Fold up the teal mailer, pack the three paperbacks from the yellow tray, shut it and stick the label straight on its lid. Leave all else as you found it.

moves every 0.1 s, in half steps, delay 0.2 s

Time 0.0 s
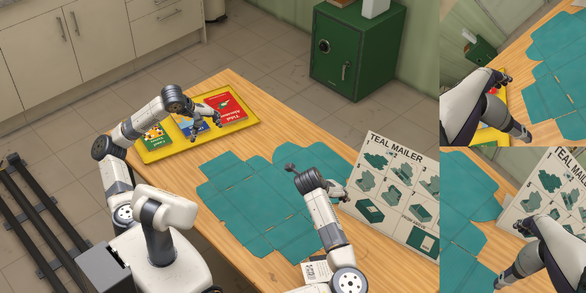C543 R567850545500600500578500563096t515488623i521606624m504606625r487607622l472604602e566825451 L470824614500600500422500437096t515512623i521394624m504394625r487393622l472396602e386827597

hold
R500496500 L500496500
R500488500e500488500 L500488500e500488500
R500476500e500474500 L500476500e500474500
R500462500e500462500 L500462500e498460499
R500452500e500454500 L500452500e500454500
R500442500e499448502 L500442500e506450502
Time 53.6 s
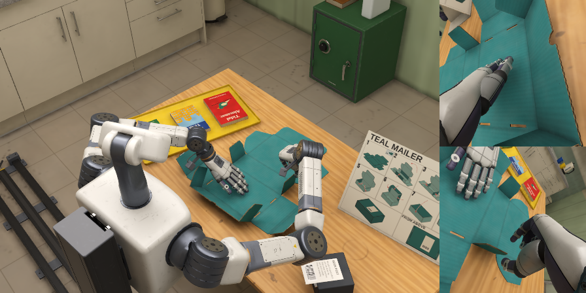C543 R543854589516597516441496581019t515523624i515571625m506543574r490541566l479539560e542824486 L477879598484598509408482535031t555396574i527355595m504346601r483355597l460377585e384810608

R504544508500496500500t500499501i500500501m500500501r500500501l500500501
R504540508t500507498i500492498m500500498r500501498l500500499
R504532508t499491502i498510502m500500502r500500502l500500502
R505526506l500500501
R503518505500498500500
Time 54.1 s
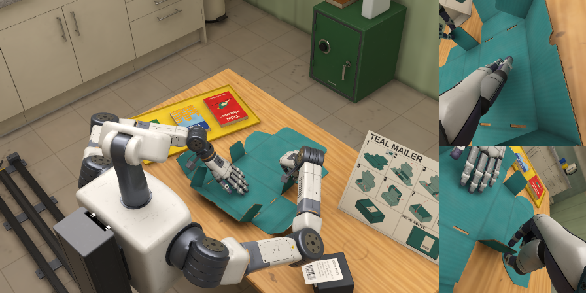C543 R544863591516597516440496580002t516534622i516559623m506544572r490541564l479539558e540827487 L477879598484598509408482535031t555396574i527355595m505346601r483355597l460377585e384810607

R501510504
Lm503529523
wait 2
Rt500505500i500497500
hold
Ri500497500
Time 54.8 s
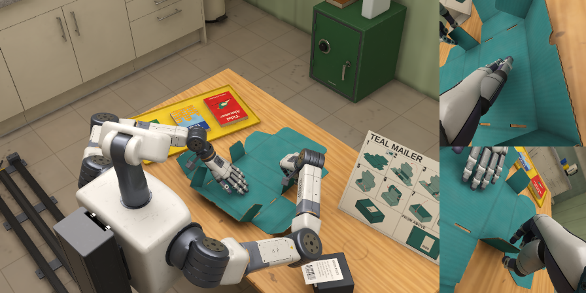C543 R544865591516597517439496579015t515525624i515568625m506544574r490540566l478539560e539828487 L477879598484598509408482535031t555396574i527355595m504346601r483355597l460377585e384810607

Rt500504500i500497500
Ri500497500
Rt500503500i500496500
Rt500504500i500496500
Rt500504500i500496500
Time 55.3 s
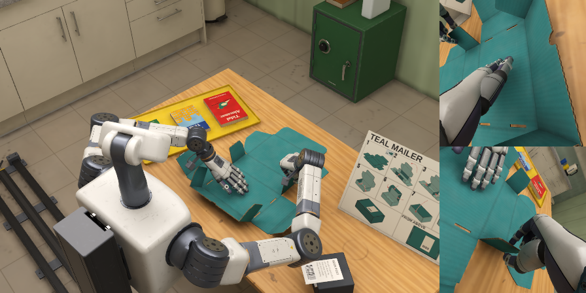C543 R544865591516597517439496579007t515532624i515564625m506543574r490540566l478539560e539828487 L477879598484598509408482535031t555396574i527355595m504346601r483355597l460377585e384810607

Rt500504500i500496500
Rt500504500i500496500
Rt500504500i501496500
Rt500504500i501496500
Rt500504500i501496500
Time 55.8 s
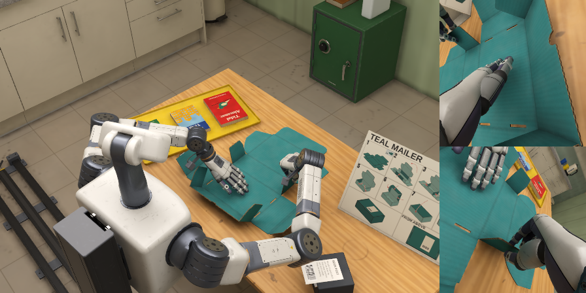C543 R544865591516597517439496579000t515537624i516558625m506544574r490540566l478539560e539828487 L477879598484598509408482535031t555396574i527355595m504346601r483355597l460377585e384810608

Rt500501500i500499500
Rt501509497i501491497m500500498r500500498l500500499 Lm504530523
Rt502517493i503484493m500500497r500500497l501500497
Rt503522490i504479490m500500497
Rm500500497r500500497l501501497
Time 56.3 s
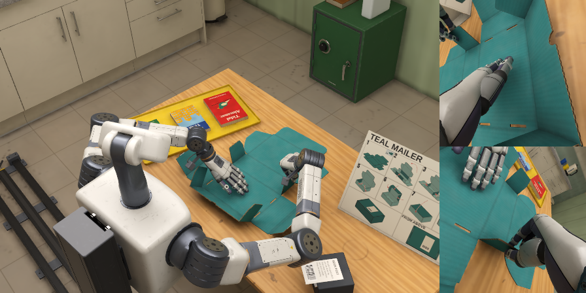C543 R545865591516597517439496579000t515541624i517554625m506544573r490540565l479539558e539828487 L477879598484598509408482535031t555396574i527355595m504346601r483355597l460377585e384810607

Rt502521491i503478490m500500497r500500497l501500498
Ri504479490m500500497l500500498
Rm500500497r500500497l500500498
hold
Rm500500497r500500497l500501498
R502502501
R500500500m500500497r499501498l500501498
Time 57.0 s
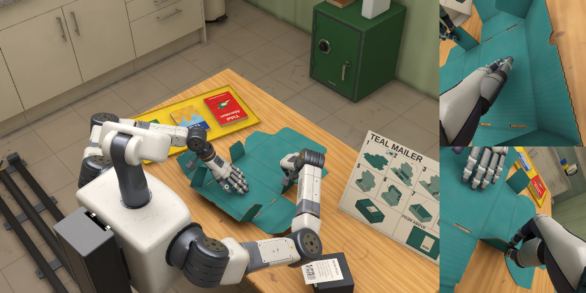C543 R544865591515597517439496579000t515541624i517554625m506544567r491540560l479540554e539828487 L477879598484598509408482535031t555396574i527355595m504346601r483355597l460377585e384810607

R497496497
R493494496
R490492491501500498500t503521491m500501498r500501499l500501499
R487490488
R482488484501500498500
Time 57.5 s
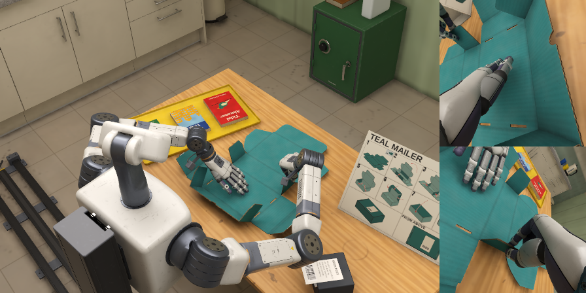C543 R544864590516597517439496579000t515541624i517554625m507544564r490541557l478541552e539828486 L477879598485598509408482535031t555396574i527355595m505346601r483355597l460377585e384810607

R478488484r500502499
R476488484501500498500e512500476 Lm501529522
R470488482e510502476 Lm499529522
R467490479503500499500 Lm498529522
R463496478 Lm498528521
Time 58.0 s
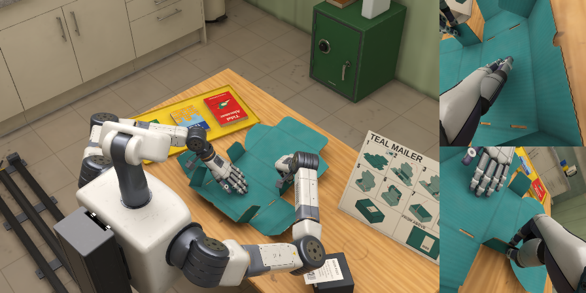C543 R539862586518597518439497579000t515542624i517554625m507545562r490543556l478542551e542830480 L477879598485598509408483535031t555396574i527355595m510347602r483355597l460377585e383810607

R459502477 Lm497528521
R459510477500500500500 Lm497527521
R461518477501498498500t506521491 Lm496527521
R464526480 Lm496527521
R470532482500500500500 Lm495526521
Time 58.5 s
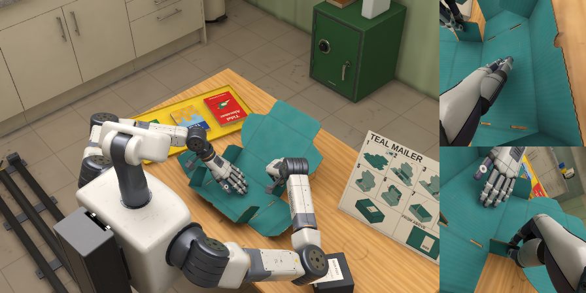C543 R530861580520596520440495580000t513542624i517554625m507545562r490543556l478542551e542833473 L477879598485598509408483536030t555396574i527355595m509348603r483355597l460377585e383810607

R474536483 Lm495526521
R481538486498500499500 Lm494526521
R487536489
R494534494
R499530497 Lm495527522
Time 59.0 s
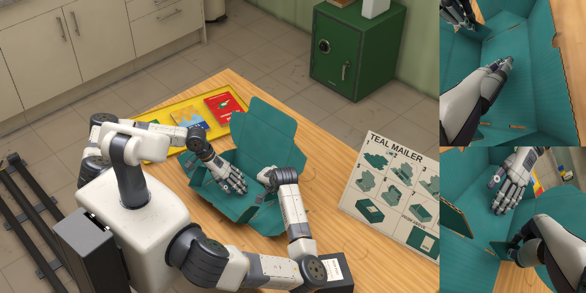C543 R524865575521595522439495579000t514542624i517554625m507545562r490543556l478542551e541837469 L476879598485598509409482536031t555396574i527355595m506346602r483355597l460377585e384810607

hold
hold
hold
R501516503 L491512508
R496516499 L489490507m495527521
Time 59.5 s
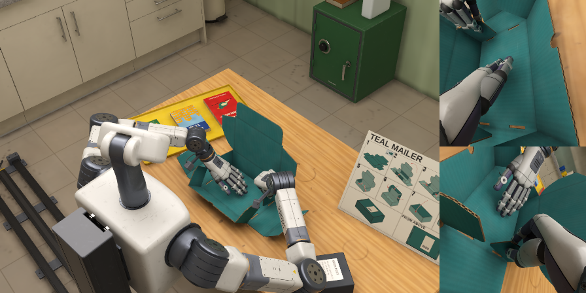C543 R522867574521595522439495579000t515542624i517554625m507545562r490543556l478542551e540838468 L476879597485598509409482537031t555396574i527355595m505346602r483355597l460377585e384810607

L491460508503498522500e522470511
L492434506m497526518
R500510500 L495410503503500511500m500517510
L498398499501504504500m503489493
L495408503498510493500m504478485
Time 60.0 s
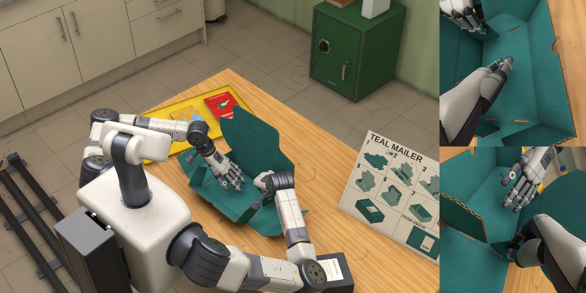C543 R521868574521595522439495579000t515542624i517554625m507545562r490543556l478542551e540838467 L475871598478597510410475536019t555396574i527355595m500371622r483355597l460377585e384806609

L490430505495516484500m503478484
L484460512493520477500m502488490
L481486513492522472500m501491491
L481504513491522470500
L482512511491522470500
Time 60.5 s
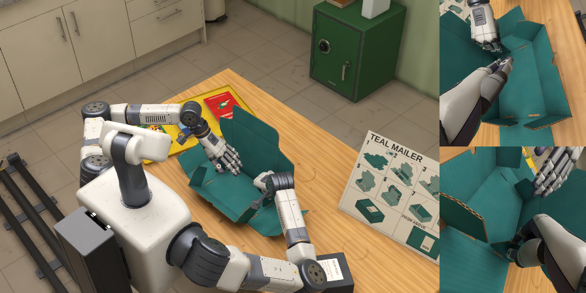C543 R521868573521595521439495579000t515542624i517554625m507545562r490543556l478542551e540838467 L473851599487599510412484546028t555396574i527355595m504352608r483355597l460377585e378799609

L483516514490520472500m500499499
L483518514492522472500
L483522515493522470500
L483522515491522470500
L483522515491522470500
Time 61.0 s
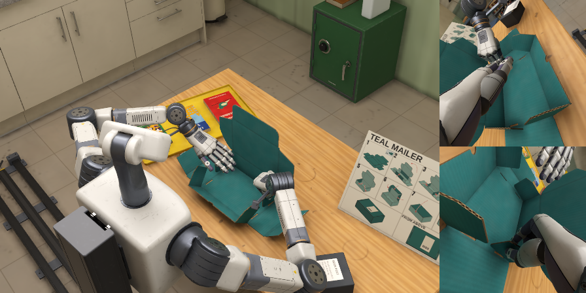C543 R521868573521595521439495579000t515542624i517554625m507545562r490543556l478542551e540838467 L469853602517599502424512563031t555396574i527355595m504346602r483355597l460377585e364802604

L483522514493522470500
L483524514493522470500e492514493
L485524514493522470500e496520492
L487522515492520472500e504524495
L488518511493518475500
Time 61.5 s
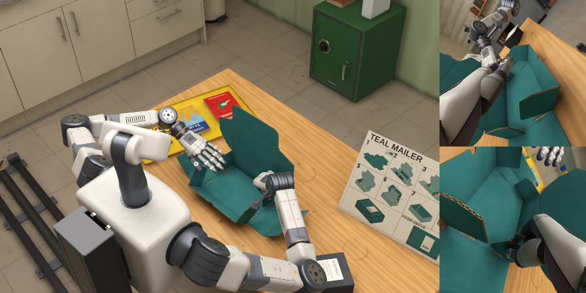C543 R521868573521595521439495579000t515542624i517554625m507545562r490543556l478542551e540838467 L466858604539592490441533574031t555396574i527355595m504346602r483355597l460377585e361806602

L491514510494514479500
Rt506521491 L494512506496510486500
L496508505498506493500
hold
hold
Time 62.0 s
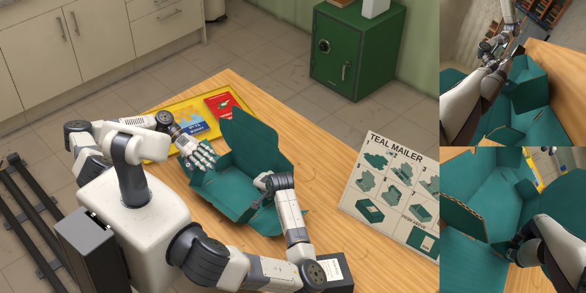C543 R521868573521595521439496579000t516542624i517554625m507545562r490543556l478542551e540838467 L463862606555581479460547578031t555396574i527355595m504346602r483355597l460377585e362812601

hold
L502502501
hold
L504504501
hold
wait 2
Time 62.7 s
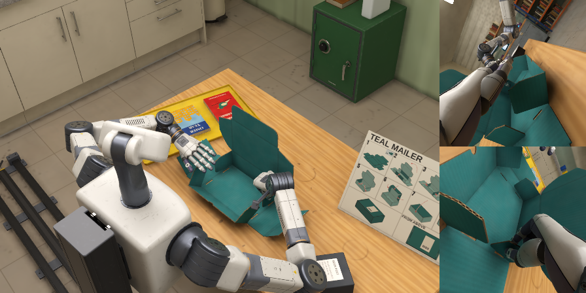C543 R521868573521595521439496579000t516542624i517554625m507545562r490543556l478542551e540838467 L463862606555581479461547579031t555396574i527355595m504346602r483355597l460377585e363812601

L500510500
L500518500
L500528500
L502532501
L503536503
L506536506
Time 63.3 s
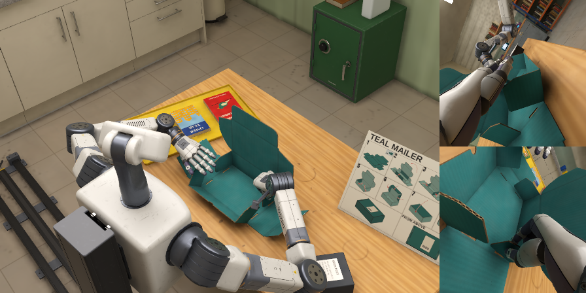C543 R521868573521595521439496579000t516542624i517554625m507545562r490543556l478542551e540838467 L463866606555581479461548579031t555396574i527355595m504346602r483355597l460377585e363813601

L513524512
L520512517
L523504520497500503500t502501500
L524508518496500507500t502501501
L524510518493500508500t503501502
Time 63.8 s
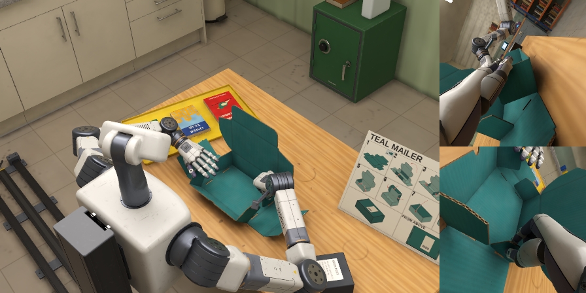C543 R521868573521595521439496579000t516542624i517554625m507545562r490543556l478542551e540838467 L466871609555581478461548579031t555396573i527355595m504346602r483355597l460377585e368817601

L523514520493500508500
L523516520496500507500t498501502e539504508
L522518517496500507500t498501503
L522520517495500509500t499501503
L520524515492500512500t499501503
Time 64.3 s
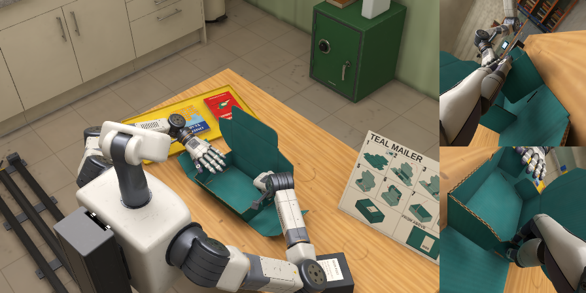C543 R521868573521595521439496579000t516542624i517554625m507545562r490543556l478542551e540838467 L471873613549583472458550575030t554395573i527355595m504346602r483355597l460377585e379820603

L519528512488500517500t501502503
L514532509483500520500
L507530498480498523500
L497526489479498525500t503503503
L497526484483500522500t502503504
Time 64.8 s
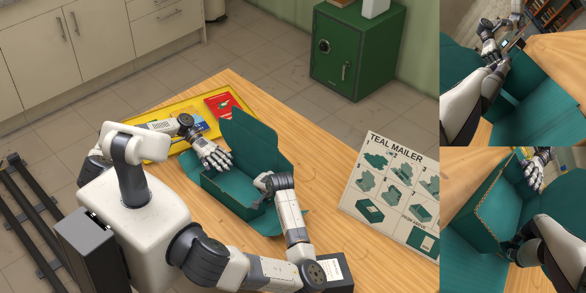C543 R521868573521595521439496579000t516542624i517554625m507545562r490543556l478542551e540838467 L475878615537584461450553568030t554395573i527355595m504346602r483355597l460377585e391823603

L499524485488500517500
L502520488494500511500
Lt502503504l500501501
Lt502504504l500501501
Lt503504505
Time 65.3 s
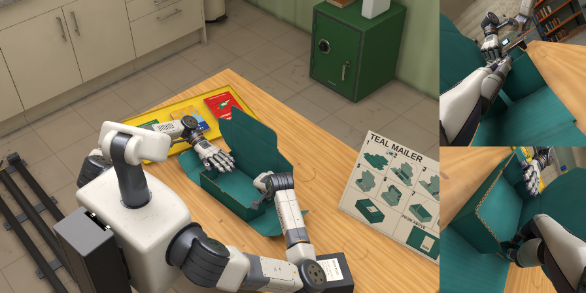C543 R521868573521595521439496579000t516542624i517554625m507545562r490543556l478542551e540838467 L474879612527583452444554563030t556396573i527355595m504346602r483355597l460377584e395823603

Lt502504505l500500501
R501502503500500500500
hold
Ll499501502
hold
Rt503513495i502487494
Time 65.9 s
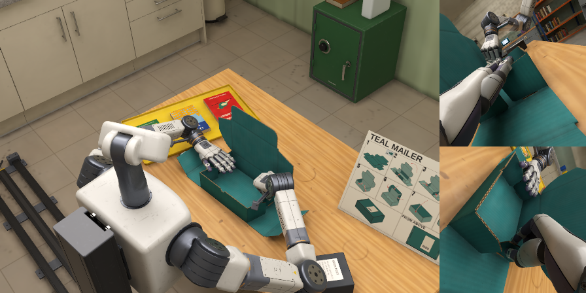C543 R521868573521595522439496579000t516542624i517554625m507545562r490543556l478542551e540838467 L474879612527584452444554563031t556396574i527355595m504346602r483355597l461376584e395823603

Rt500502499i500498499 Ll499501501
Rt500498500i500502500 Lt501503503l499502502
Rt500496500i500503500 Ll499503503
Rt500492500i499508500m500500502r500499501l500499501
Rt500477500i499521500r500499502 Lt504503503
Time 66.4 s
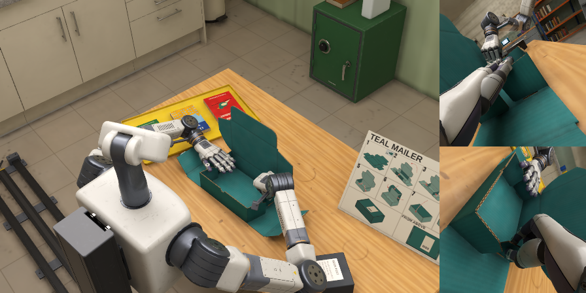C543 R521868573521595522439496579000t516540624i517556625m507545562r490543556l478542551e540838467 L474878612528584453444554563031t555397575i527355595m504346602r483355597l460376585e395823603

Rt500474500i499524500m500499507r500498506l501498505 Lt505503502
Rt500480500i499518500m500499504r500499504l500499503
Rm500500506r500499507l501499506 Lt501501502
Rm500500506 Ll498500499
Rr500499504l501499504 Ll498500498
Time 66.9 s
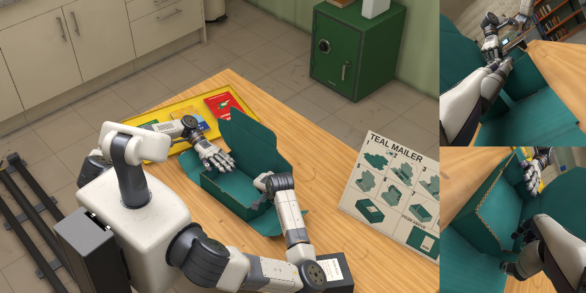C543 R521868573521595522439495579034t516513624i516581625m507544568r490541561l478540555e540838467 L474878612528584453445554563032t556397575i527355595m504346602r483355597l461378587e394823603

Ll498500498
Ll499499497
Ll499499497
R501496503 Ll499498496
R501482504 Lt502502502l499498495
R503460505 Ll499498495
R503438505497500501500 Ll499498495
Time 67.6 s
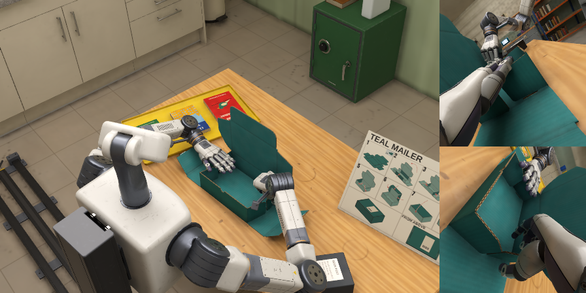C543 R521868573521595522439496579036t515511624i515582625m507544574r490540566l479539559e540838467 L474878612528584454445554563031t556396575i527355595m504346602r483355597l460377585e394823603

R506424495 Ll498498495
R513418479498498506500 Ll498498495
R527428456497496510500 Ll498498495
R540452433494496513500 Lt502503503l499498495
R548474416493494517500 Ll499498494
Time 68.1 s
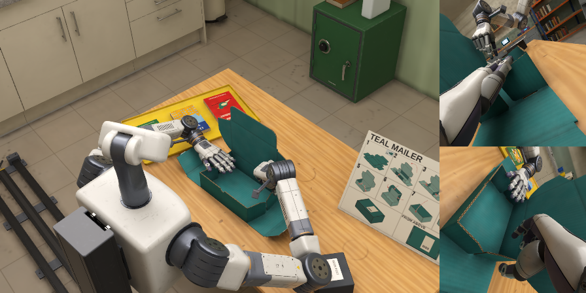C543 R522852571520596521439495579036t515511624i515582625m507544574r490540566l479539559e544832468 L474879612528584453444554563030t556396574i527355595m504346602r483355597l459374581e394823603

R550486409492494518500 Ll499498495
R550488409492494518500 Ll499499496
R550490409492494518500 Lt501503504l499500497
R549490413492494518500 Ll499500498
R547490418493494517500 Lt502503504l499500498
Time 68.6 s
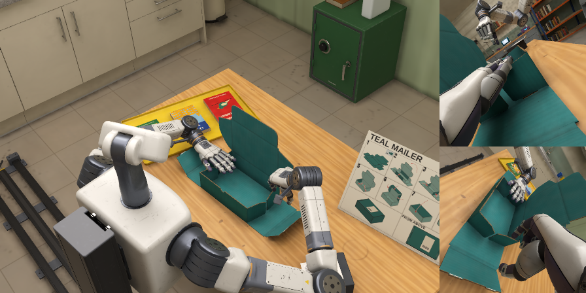C543 R533844551506598517436491577036t515511624i515582625m507544574r490540566l479539559e550828451 L474879612528584453444554563031t556396574i527355595m504346602r483355597l459371577e395823603

R541492429493496515500 Lt503503504l500500498
R533494443494496511500 Ll500500498
R523496461495498509500 Lt501503504l500500499
R514498481 Ll500501499
Ll500501499
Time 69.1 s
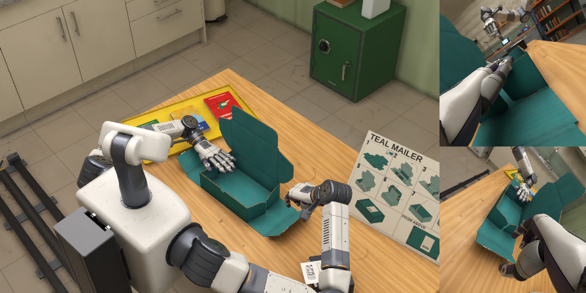C543 R543841530492599512434486574036t515511624i515582625m507544574r490540566l479539559e551823433 L474879612528584453444554563031t556396574i527355595m504346602r483355597l459372577e395823603

Ll499500498
Ll499500498
Lt501503504l499500498
Rt500499501i500503501m500500503r500500501 Ll499500498
Rt499492501i501510501m499503518r500499509l500499503 Ll499500498
Rt500484500i504516500m498516538r498507535l501499520 Lt500502503l499500497
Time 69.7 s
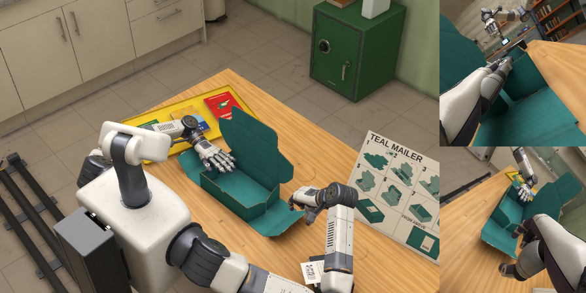C543 R544841528491599511435485574037t515511624i515583626m507544575r490540566l479539559e551823433 L474879612528584453444554563031t555396575i527355595m504346602r483355597l459372579e395823603

Rt500480498i505516499m498548546r496537553l498518543 Ll499500497
Rt500484498i505514498m499558532r496557545l493553543 Ll499500497
Rm500545512r498554521l490562523 Lt502503503l499500497
Ri501504499m500522500r502530504l495543502 Ll500500497
Rr501517498l500517495
